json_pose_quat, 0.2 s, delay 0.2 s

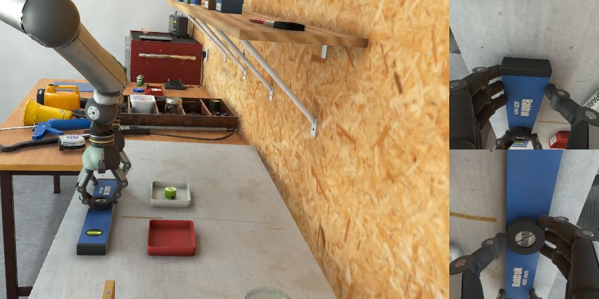R 431 -295 788, 1 1 -100, -99 16 -1, 49, tips 0 -33 145, 23 27 146, 0 34 147, -23 28 146. L 485 -131 771, -10 -27 -96, 94 -35 0, 54, tips 0 37 144, 23 -36 147, 0 -35 146, -23 -30 146. Base. Camera 147 -1470 1320, 45 84 -30, 89 -45 8
{"right": {"position": [0.431, -0.295, 0.788], "rotation": [0.006, -0.647, 0.762, 0.000], "gripper": 0.049, "thumb": [0.000, -0.033, 0.145], "index": [0.023, 0.027, 0.146], "middle": [0.000, 0.034, 0.147], "ring": [-0.023, 0.028, 0.146]}, "left": {"position": [0.485, -0.131, 0.771], "rotation": [0.085, 0.812, 0.565, -0.120], "gripper": 0.054, "thumb": [0.000, 0.037, 0.144], "index": [0.023, -0.036, 0.147], "middle": [0.000, -0.035, 0.146], "ring": [-0.023, -0.030, 0.146]}, "base": [0.000, 0.000, 0.000]}

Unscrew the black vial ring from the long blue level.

{"right": {"position": [0.430, -0.291, 0.788], "rotation": [0.004, -0.916, 0.401, 0.003], "gripper": 0.034, "thumb": [0.000, -0.023, 0.143], "middle": [0.000, 0.026, 0.146], "ring": [-0.023, 0.025, 0.146]}, "left": {"position": [0.484, -0.134, 0.770], "rotation": [0.085, 0.813, 0.564, -0.118], "gripper": 0.039, "thumb": [0.000, 0.009, 0.136], "index": [0.023, -0.018, 0.143], "middle": [0.000, -0.017, 0.142], "ring": [-0.023, -0.020, 0.145]}}
